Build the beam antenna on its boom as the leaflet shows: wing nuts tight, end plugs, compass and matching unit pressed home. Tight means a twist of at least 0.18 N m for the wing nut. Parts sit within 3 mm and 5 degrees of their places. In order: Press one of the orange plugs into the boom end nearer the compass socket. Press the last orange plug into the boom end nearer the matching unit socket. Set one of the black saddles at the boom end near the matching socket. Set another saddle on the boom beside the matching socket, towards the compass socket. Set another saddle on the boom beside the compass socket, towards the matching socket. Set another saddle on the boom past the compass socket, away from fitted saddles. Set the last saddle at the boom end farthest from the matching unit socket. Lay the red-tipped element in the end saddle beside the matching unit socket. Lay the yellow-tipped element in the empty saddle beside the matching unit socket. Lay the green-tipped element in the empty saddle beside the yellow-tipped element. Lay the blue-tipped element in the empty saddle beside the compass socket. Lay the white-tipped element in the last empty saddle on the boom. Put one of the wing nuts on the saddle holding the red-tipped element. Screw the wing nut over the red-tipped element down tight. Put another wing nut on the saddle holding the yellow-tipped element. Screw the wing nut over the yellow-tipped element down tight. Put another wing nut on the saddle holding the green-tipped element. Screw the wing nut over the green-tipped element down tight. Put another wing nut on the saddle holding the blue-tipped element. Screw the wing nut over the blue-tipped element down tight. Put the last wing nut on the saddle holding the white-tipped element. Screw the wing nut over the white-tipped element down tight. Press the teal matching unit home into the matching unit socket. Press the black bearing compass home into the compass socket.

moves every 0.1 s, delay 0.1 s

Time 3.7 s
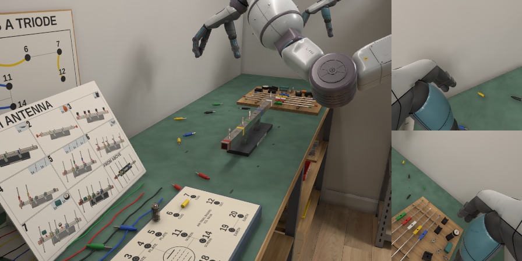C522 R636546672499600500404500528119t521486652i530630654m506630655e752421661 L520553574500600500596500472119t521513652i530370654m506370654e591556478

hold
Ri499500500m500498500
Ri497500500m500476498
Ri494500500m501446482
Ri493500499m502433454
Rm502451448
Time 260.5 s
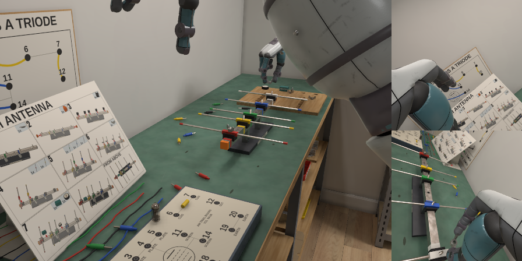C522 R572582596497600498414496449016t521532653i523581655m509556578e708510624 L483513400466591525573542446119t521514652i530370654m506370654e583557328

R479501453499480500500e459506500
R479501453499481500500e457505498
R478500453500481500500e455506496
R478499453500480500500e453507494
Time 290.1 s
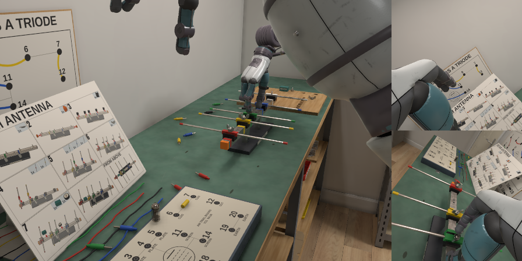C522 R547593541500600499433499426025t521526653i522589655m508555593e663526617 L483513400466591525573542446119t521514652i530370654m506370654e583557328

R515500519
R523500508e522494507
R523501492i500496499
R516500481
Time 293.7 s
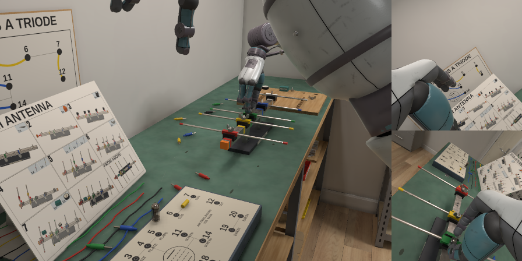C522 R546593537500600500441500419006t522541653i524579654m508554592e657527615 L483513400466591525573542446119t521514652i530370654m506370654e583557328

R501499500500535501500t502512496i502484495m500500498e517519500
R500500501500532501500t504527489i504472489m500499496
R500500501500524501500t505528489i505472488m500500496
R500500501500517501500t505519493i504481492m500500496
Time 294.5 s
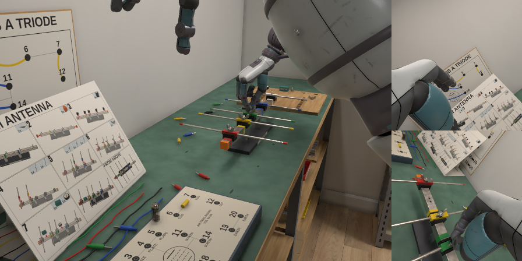C522 R546593537500600500403500474000t520557648i527566652m509554585e664534615 L484513400466591525573542446119t521514652i530370654m506370654e584557328

R500503503500524500500t502491504i498504502m500500496
R500503504501530500500t503486505i498508503m500501497
R500503504501532500500m500501502e485514490
R501504504501530500500m500500506e483512489
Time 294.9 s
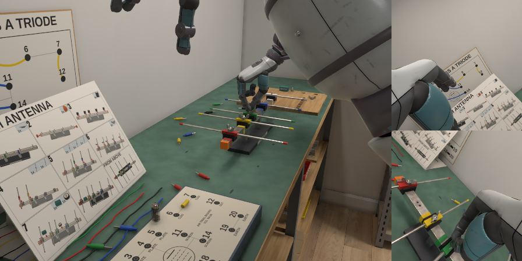C522 R547592536500600499400500505000t517554649i526567653m509554581e661539613 L484513400466591525573542446119t521514652i530370654m506370654e584557328

R501504504501526500500m500500508
R502504504501523499500m500500506
R502504503501520499500
R502504503501518499500
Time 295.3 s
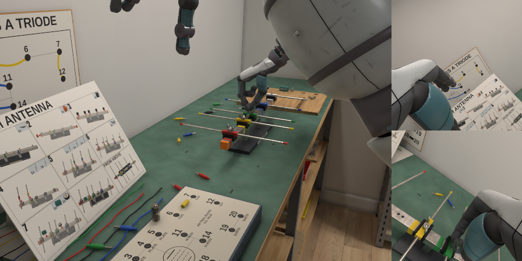C522 R546592536499600499409500541000t516553649i526566653m509555588e655544608 L483513400466591525573542446119t521514652i530370654m506370654e584557328

R502504503501516499500m500500502
R503504503501512499500e490504494
R503504503501507499500
hold
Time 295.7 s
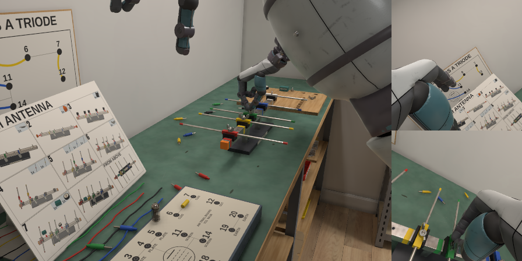C522 R546592536499600499420500559000t515553649i526566653m509555590e650547605 L483513400466591525573542446119t521514652i530370654m506370654e583557328

hold
R503504503501506499500
R503504503501512499500
R503504503500515499500
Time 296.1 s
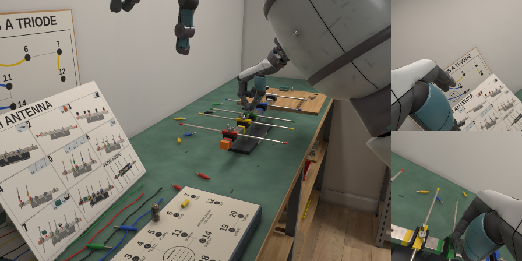C522 R546592536499600500422500563000t515553649i526566653m509555591e648548604 L483513400466591525573542446119t521514652i530370654m506370654e583557328

R503504503500514499500
R503504503501510499500
hold
hold
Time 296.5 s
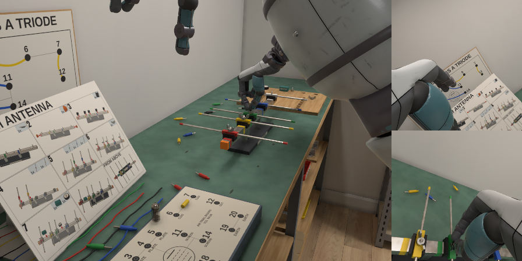C522 R546592536499600499434500575000t514553649i526566652m509555591e645551600 L483513400466591525573542446119t521514652i530370654m506370654e583557328

R501500501500500500500
hold
hold
hold
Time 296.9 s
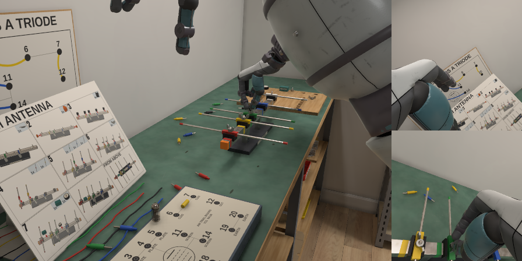C522 R546592537498600499434500575000t515550650i525569654m509555591e645550600 L483513401466591525573542446119t521514652i530370654m506370654e583557328

hold
R500500499500500500500
hold
hold
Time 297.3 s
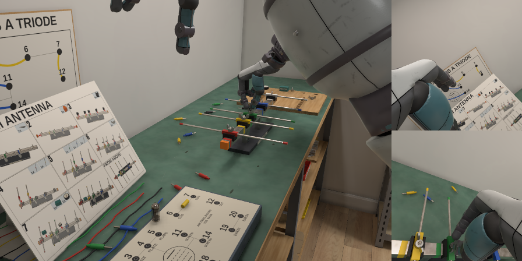C522 R546592537498600500435499576000t515549650i525570654m509555591e644550600 L483513400466591525573542446119t521514652i530370654m506370654e583557328

R501501498
Rt505496502
hold
R502504497500498499500t505493502i500502500
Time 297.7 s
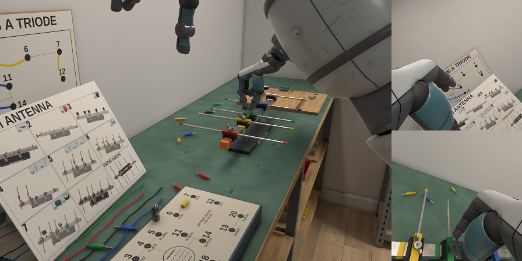C522 R546591537498600500435499576000t516547651i524574655m509555591e645550601 L484513401466591525573542446119t521514652i530370654m506370654e583557328

R504507498500495498500t505486502i499509500m500500501
R504508498500490497500t505479502i498514500m500500502
R503507498500485498500t504477503i498513500
R503502497500484499500t503473504
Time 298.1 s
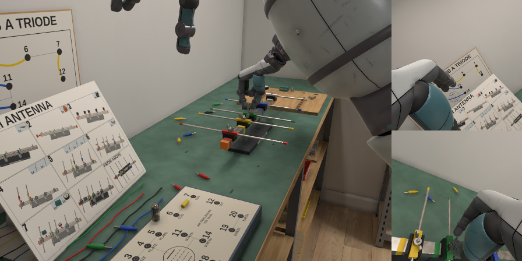C522 R546592538499600500428500569002t520547649i523585655m509555592e647549603 L484513400466591525573542446119t521514652i530370654m506370654e584557328

R504497496500485499500t503470504
R505490501t504472503e509489510
R506482511500498500500t500496501e510486511
R512485525500504500500t499506500e519488513
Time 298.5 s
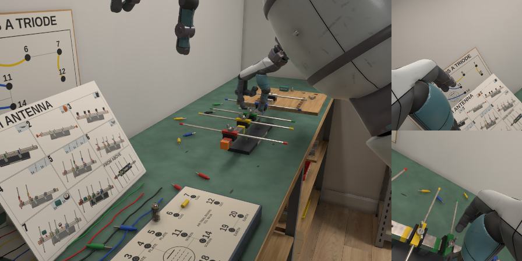C522 R547590537500600500418500557033t523518653i522590655m509555593e650546606 L484513400466591525573542446119t521514652i530370654m506370654e583557328

R518493538499508500500t498510500e529491516
R523499547500511500500e537491518
R525500550500512500500e539491517
R524499551500512500500e540490515
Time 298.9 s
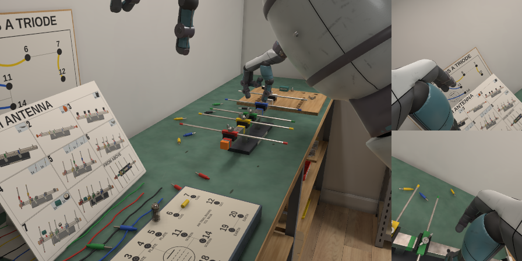C522 R555586554500600500425500566027t521525654i522590655m509555593e665541614 L483513401466591525573542446119t521514652i530370654m506370654e583557328

R525502551500512500500e539490513
R525501550501513500500e538489511
R525501550501513500500e537488510
R524500551501512500500e536487509
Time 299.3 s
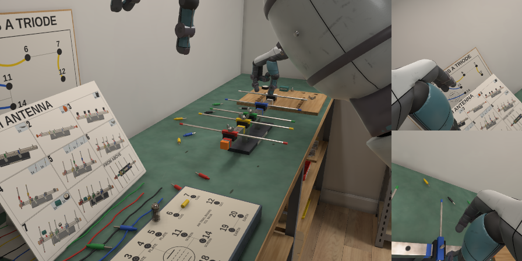C522 R564586573499600500437499577026t521526654i522590655m509555593e678538618 L484513400466591525573542446119t521514652i530370654m506370654e583557328

R525502551500512499500e535488507
R524500551500512500500e534487506
R524500551501512500500e533486505
R525502550501512500500e532486504
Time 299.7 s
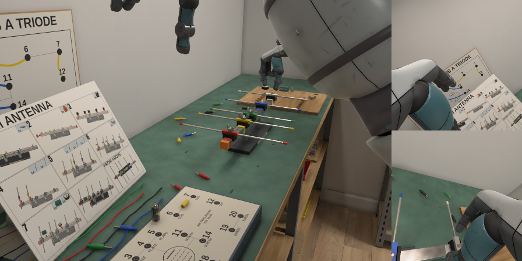C522 R574586594499600500451499587026t521526654i522590655m509555593e693532621 L484512400466591525573542446119t521514652i530370654m506370654e583557328

R524500550501512500500
R525501551501512500500
R525501551501513500500
R525500551501513500500
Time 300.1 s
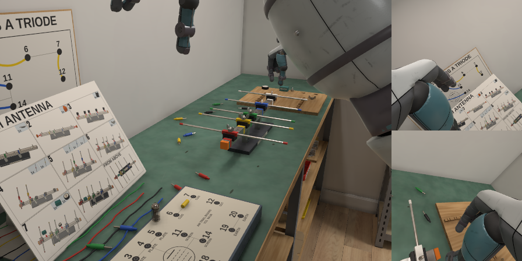C522 R585587615500600501467499594026t521526654i522590655m509555593e706527622 L484513400466591525573542446119t521514652i530370654m506370654e584557328

R525501550500512500500
R525501550500512500500e519487500
R524500551501512500500e516487500
R524500551501512500500e514490499
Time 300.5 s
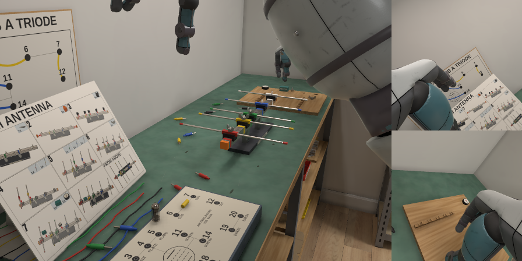C522 R595588636500600501484499599026t521526654i522590655m509555593e715522622 L483513400466591525573542446119t521514652i530370654m506370654e583557328

R525502550501512500500e512493499
R525504550501512500500e510494499
R524509549501512500500
R523513548501512500500
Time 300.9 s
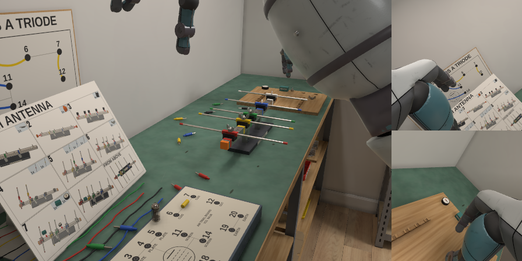C522 R605589657500600502502498600026t521526654i522590655m509555593e720519622 L484513400466591525573542446119t521514652i530370654m506370654e583557328

R523520547501513500500
R522522547501513500500
R522523546501512500500
R522523545502511500500
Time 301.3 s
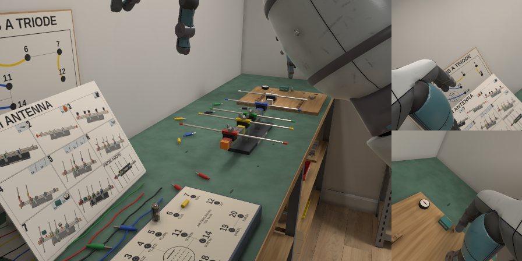C522 R615595677501600502520498598026t521526654i522590655m509555593e721520621 L484513400466591525573542446119t521514652i530370654m506370654e584557328

R521523542502511500500e491506501
R516518534501509500500
R511511524501507500500
R505505512
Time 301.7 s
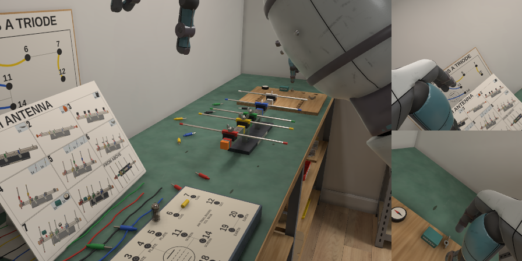C522 R624604694501600502534498594026t521526654i522590655m509555593e717523621 L484513401466591525573542446119t521514652i530370654m506370654e583557328

hold
hold
R499505499
R499511500
